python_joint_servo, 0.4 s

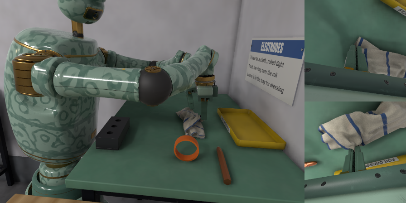R joints 102 13 -78 75 121 -121 -72, 600 -48 916, 8 0 -100, 11 99 1, 3. L joints 90 28 -68 101 109 -125 -62, 575 117 898, 27 0 -96, 15 -99 4, 2. Torso joints 208. Base. Camera 446 -752 1184, -5 95 -30, 100 6 3
right.servo_j([1.772, 0.224, -1.359, 1.307, 2.120, -2.114, -1.249])
right.gripper.move(0.003)
left.servo_j([1.567, 0.492, -1.194, 1.756, 1.894, -2.177, -1.084])
left.gripper.move(0.002)
torso.move(0.208)
base.move(0.000, 0.000, 0.000)

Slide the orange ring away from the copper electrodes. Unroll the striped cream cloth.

right.gripper.move(0.006)
left.servo_j([1.584, 0.493, -1.199, 1.760, 1.917, -2.185, -1.071])
